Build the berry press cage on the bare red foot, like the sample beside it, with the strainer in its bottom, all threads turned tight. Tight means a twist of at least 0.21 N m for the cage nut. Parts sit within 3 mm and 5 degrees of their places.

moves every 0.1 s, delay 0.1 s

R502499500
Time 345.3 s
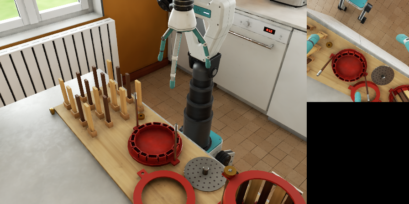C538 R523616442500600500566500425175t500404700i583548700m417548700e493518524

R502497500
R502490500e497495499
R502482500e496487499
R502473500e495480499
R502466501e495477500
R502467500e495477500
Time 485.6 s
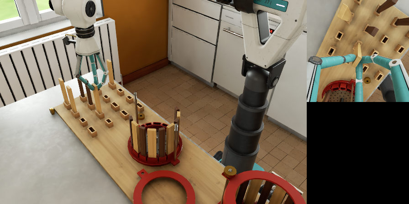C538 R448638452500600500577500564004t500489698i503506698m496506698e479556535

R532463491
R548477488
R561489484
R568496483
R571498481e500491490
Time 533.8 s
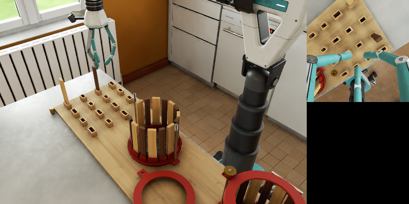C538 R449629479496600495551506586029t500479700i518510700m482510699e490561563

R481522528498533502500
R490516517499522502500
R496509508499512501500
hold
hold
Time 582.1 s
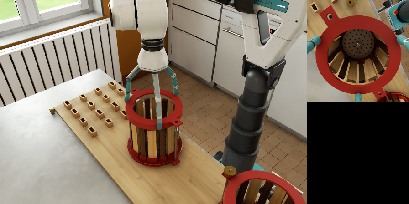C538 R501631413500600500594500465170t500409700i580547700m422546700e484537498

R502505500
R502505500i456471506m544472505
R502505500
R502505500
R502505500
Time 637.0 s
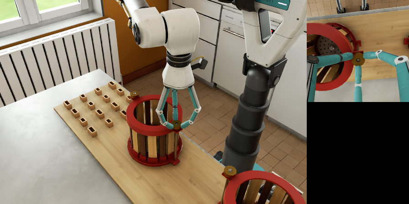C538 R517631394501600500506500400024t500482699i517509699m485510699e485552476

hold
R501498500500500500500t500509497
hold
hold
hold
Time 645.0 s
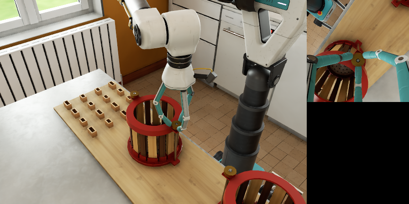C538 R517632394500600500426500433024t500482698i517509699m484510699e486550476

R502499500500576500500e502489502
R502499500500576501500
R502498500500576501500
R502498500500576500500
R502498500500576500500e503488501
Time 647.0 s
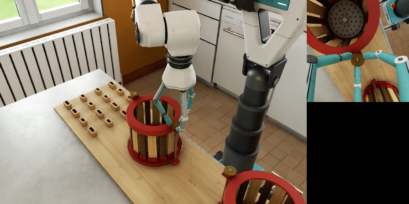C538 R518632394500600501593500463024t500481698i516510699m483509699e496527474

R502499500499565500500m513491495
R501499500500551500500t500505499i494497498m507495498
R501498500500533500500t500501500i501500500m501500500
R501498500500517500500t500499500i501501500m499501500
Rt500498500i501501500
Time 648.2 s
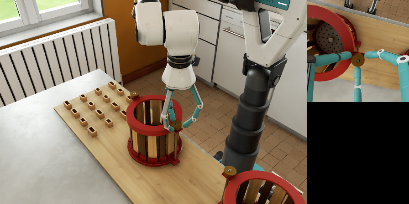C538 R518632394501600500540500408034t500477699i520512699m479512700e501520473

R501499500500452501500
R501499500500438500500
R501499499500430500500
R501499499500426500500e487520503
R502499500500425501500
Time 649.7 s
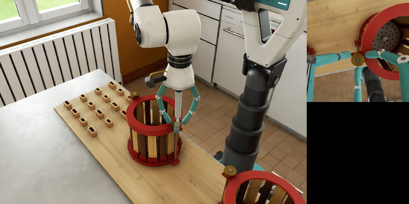C538 R518632394500600500496500600035t500476700i521512699m479512700e489540476

R502499500500424500500
R502499500500424500500
R501499500500424500500e496512501
R502499500500424500500
R502499500500424500500
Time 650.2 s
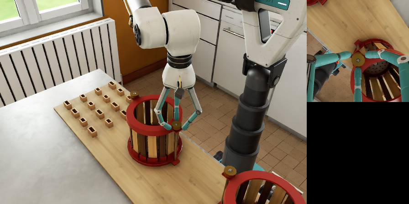C538 R518632394501600500410501545035t500476700i521512699m479512700e487546476

R502499500500424500500
R501499500500424500500e497510501
R501499499500424500500
R502499500500425500500t500503500i498499500m503499500
R502499500500431500500t500506500i496497500m505497500
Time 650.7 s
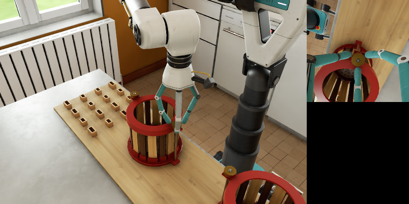C538 R517632394501600500418501443035t500476700i521512699m479512700e486549476

R502499500500441500500
R502500500500460500500t500505500i496498500m504497500
Rt500503499i497498499m504498499
R502499499t500508497i491494497m511495496
R502499499500500500500t500513495i485490494m518492493
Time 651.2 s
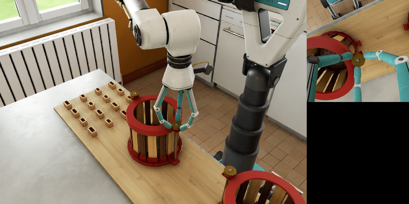C538 R518632394501600500478500402026t500481700i517510699m482509700e485553476

R502499500500513501500t500514495i484490494m519491493e500496502
R502498500500529501500
R502498499500548501500
R502498499500562500500t500512496i483491494
R501498499500570500500e501491502
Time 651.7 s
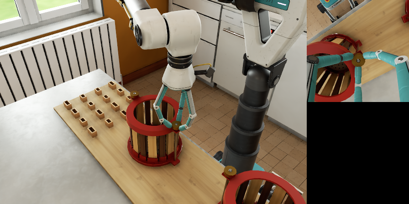C538 R518632394500600500455500411024t500483699i517509699m484510699e485551476

R501498499500574500500
R501498500500575500500
R501499500500576500500t500508498i488495496m511493496
R501499500500576501500t500510497i486494495m513492495e502488503
R501498500500576501500t500509498i488496496m511493496
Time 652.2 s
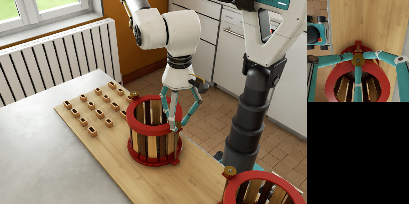C538 R518632394501600500400501491024t500482699i517509699m484510699e486548476

R502498500500576501500
R502498500500576500500t500510497i487495496m512493496
R501499500499576500500e504486501
R501499500500576500500
R502498501500576500500
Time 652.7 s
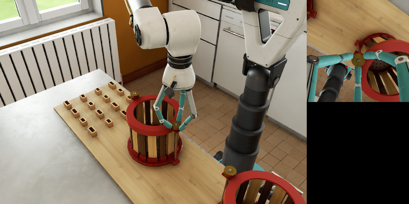C538 R518632394500600500444500583024t500482699i517510699m484510699e488543476

R502499501500576500500i486494495m514492495
R502498501500576500500t500511496i484493494m515491494
R502498501500576500500e507484498
R502498500500576500500t500513496i483492494m517490493
R502498500500576500500
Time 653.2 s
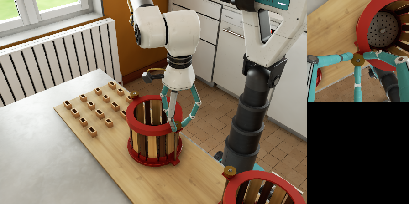C538 R517632394500600500546500589024t500482699i516509699m484509699e490537476

R502498500500576500500
R502498500500576500500m517491494e511482496
R502498500500576500500
R502498500500576500500
R502498500500576500500
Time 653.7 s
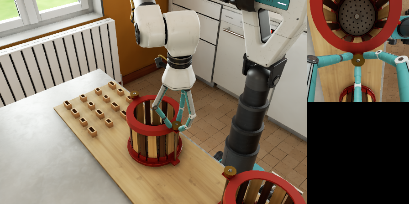C538 R517632394500600500600500503024t500482699i516509699m484509699e494529474

R502498500500575500500
R502498500500569500500
R502498500500560500500t500510498i487494496m513493496
R502498500500542500500t500503499i496498499m504497499
R502498500500525500500t500499500i501500500m499500500
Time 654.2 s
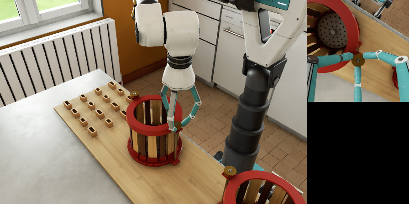C538 R517632394500600500556500417024t500482699i516509699m484509699e499522473

Ri501501500m499500500
Rt500499500i501501500m499501500
Rt500498500i502502500m499501500
Rt500497500m498501500
Rm498501499
hold
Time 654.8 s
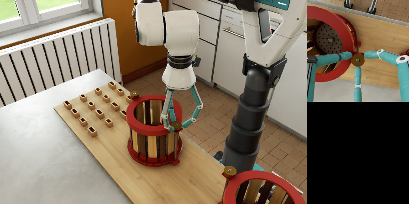C538 R518632394500600500537500407032t500478699i520511699m481511700e500520473

Rt500499500i501501500m499501500
Rt500499500
R501500500
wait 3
R501499500500486500500
R502499500500470500500e494508502
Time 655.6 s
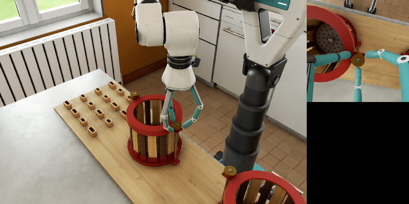C538 R517632394500600500538500407035t500476699i521512699m479512700e500521472

R502499500500451500500
R501499500500437500500
R501498500500429500500
R501499500500425500500
R502499500500424501500
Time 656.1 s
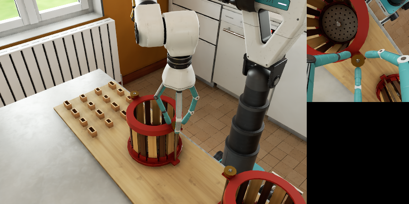C538 R517632394500600500591500458035t500476699i521512699m479512700e496526474

R502499500500424501500e489518502
R502499500500424501500
R502499499500424500500
R502499500500424500500
R502499500500424500500e492517503
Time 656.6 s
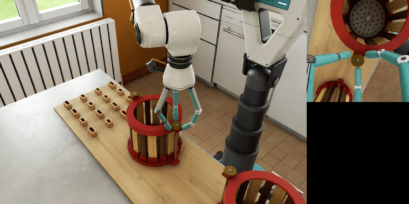C538 R518632394500600500573500568035t500476699i521512699m479512700e491535475

R501499500500423500500
R501499500500423500500
R501499500500423500500
R501499500500424500500e494514502
R502499500500424500500
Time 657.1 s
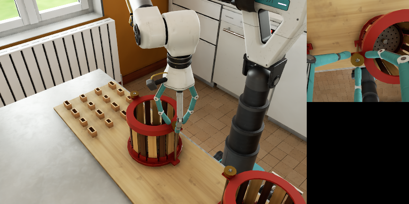C538 R517632394500600500485500599035t500476699i521512699m479512700e488540476

R502499500500424500500
R502500500500424500500
R501499499500423500500e495513502
R501499500500423500500
R502499500500423500500
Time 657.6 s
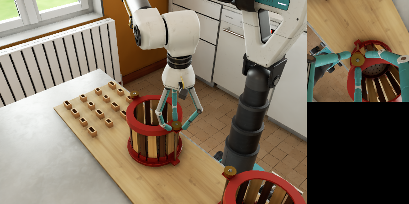C538 R517632394500600500406500534035t500476699i521512699m479512700e487546476

R502499500500424500500
R502499500500424500500e497511501
R502499499500424500500
R502499500500425500500t500502500i498499500m502498500
R502499499500430500500t500505500i496498500m504497500e498507501
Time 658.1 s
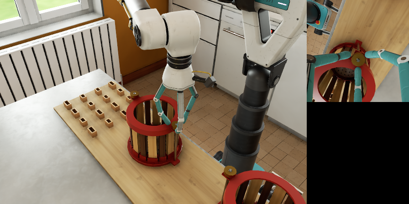C538 R517632394500600500425500434035t500476699i521512699m479512700e485550476

R501499500500440500500m504497500
R501499500500459500500t500505500i497498500m504498500
R502499500t500501500i500499500m501500500
Rt500505499i494495498m507497498
R502499500500500500500t500510496i487491495m514493495
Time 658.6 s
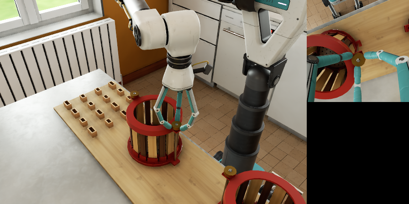C538 R517632394500600500480500402028t500481700i518511700m482509700e485552476

R502499500500514500500t500509497
R502499500500529500500i488493496m513495496
R502499499500548500500i487494496
R502499499500562501500e501493501
R502499499500571501500i486494496m513494496
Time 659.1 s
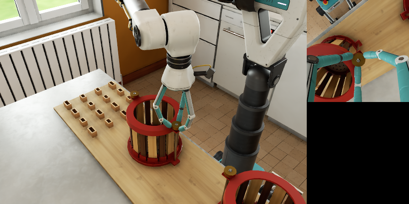C538 R517633394501600500449500414025t500482699i518509699m484509699e485552476

R502499499500574500500
R501499499500575500500t500509497i485494495e502490501
R501499500500576500500m514493495
R501499500500576500500t500511496i483493494m515492494
R501499500500576500500t500513496i482492494m517492494
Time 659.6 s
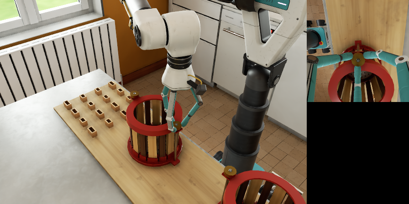C538 R518633394500600500401500511025t500482699i517510699m484509699e486547476

R501499500500576500500i481492494e503488501
R501499500500576501500
R501499500500576501500
R500498500500576501500
R500499501500576500500e504487501
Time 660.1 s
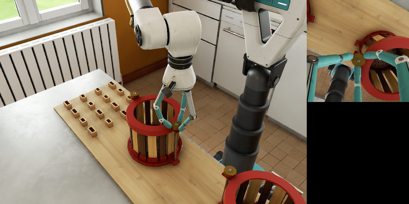C538 R518633394500600500452500588024t500482698i517510699m484508699e488543476

R500499501500576500500
R501499501500576500500t500512497m518493494
R501499501500576500500
R501499501500576500500e507485498
R501499501500576500500
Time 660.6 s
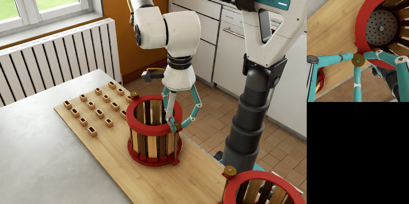C538 R517633394500600500554500584024t500482699i517510699m483508699e490538476

R502499501500576500500m519494493
R502499501500576500500e510482497
R502499501500576500500
R502498501501576500500
R503499501500576500500
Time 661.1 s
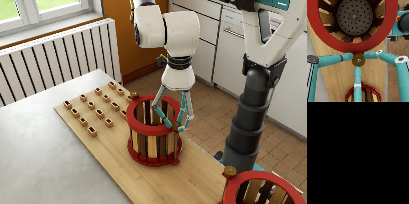C538 R517633394500600500600500494024t500483699i517510699m484509699e493530475

R503499501500575500500
R503498500500569500500
R503499500500559500500t500508497i486494495m514495495e512484496
R502498500500542500500t500503499i495498499m505498499
R502498500500525500500t500499500i501500500m499500500
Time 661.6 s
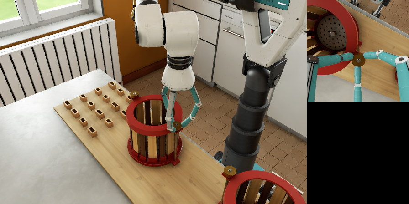C538 R517633394500600500548500412025t500482699i517510699m483509699e499522473

R502498499t500499500i501501500m499500500
Rt500499500i501501500m499501500
Rt500498500i502502500m499501500
Rt500497500i503502500m498501500
Ri501501500
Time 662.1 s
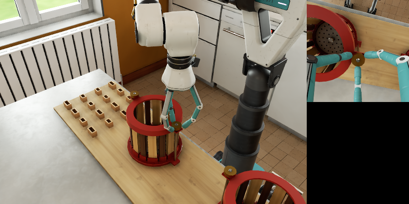C538 R517633394500600500538500408031t500479699i520512700m481511700e500521472

Rt500498500m498501500
R502500500500492500500i500499500
R502500500500479500500t500499500
R502499500500461500500i501500500
R501499500500444500500
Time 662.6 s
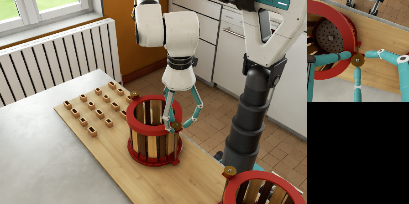C538 R518633394500600500555500417035t500476699i521512700m479512700e499523473

R501499500500433500500
R501499500500427500500
R501499500500425501500
R502499500500424501500e489518504
R502499500500424501500
